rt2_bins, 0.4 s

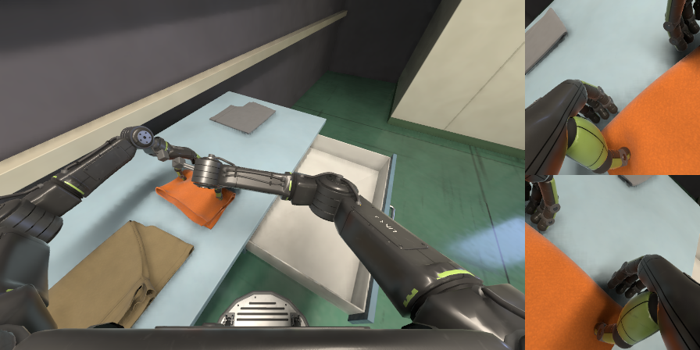R 473 136 869, -4 13 -99, 94 -32 -8, 50, tips 15 14 124, 21 79 125, 4 79 125, -13 80 122, -27 81 110. L 558 279 864, -13 -2 -99, -73 68 8, 49, tips 15 -15 124, 21 -79 125, 4 -79 125, -13 -80 122, -28 -82 109. Base. Head 0 49. Camera 102 3 1377, 66 0 -75, 0 -100 0

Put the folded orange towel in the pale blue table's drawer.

0 128 129 125 128 128 128 122 128 128 128 128 128 128 128 128 128 128 128 128 128 128 128 128 128 125 128 128 128 123 128 128 128 128 128 128 128 128 128 128 128 128 128 128 128 128 128 128 128 128
